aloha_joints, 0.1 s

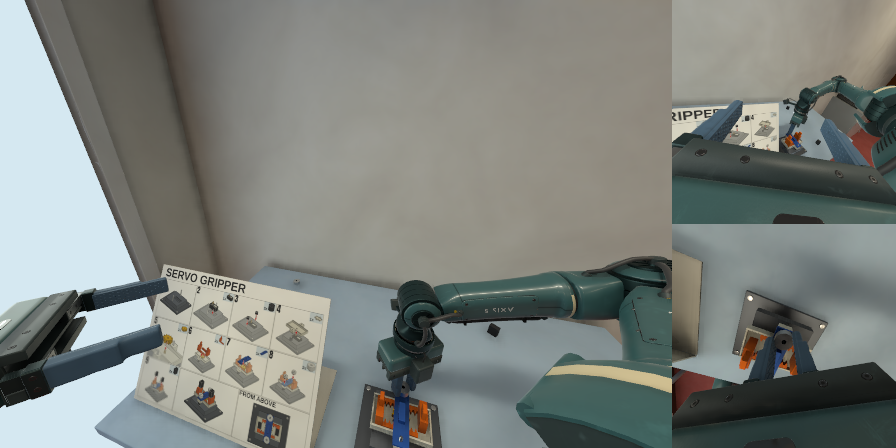R joints 81 81 -99 134 -103 79 65, 301 -304 887, 0 0 -100, -18 -98 0, 24. L joints 37 38 -20 121 -70 57 -26, 400 49 1164, 9 -99 -7, -99 -9 12, 110. Torso joints 397. Base. Camera 111 -44 1362, 81 -44 -39, -48 -88 0
[0.648, 0.662, -0.352, 2.120, -1.225, 0.994, -0.447, 1.00, 1.420, 1.413, -1.725, 2.345, -1.802, 1.373, 1.139, 0.22, 0.397, 0.000, 0.000, 0.000]

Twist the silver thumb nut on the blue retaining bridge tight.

[0.650, 0.662, -0.353, 2.120, -1.225, 0.994, -0.446, 1.00, 1.453, 1.414, -1.760, 2.346, -1.799, 1.368, 1.598, 0.11, 0.397, 0.000, 0.000, 0.000]
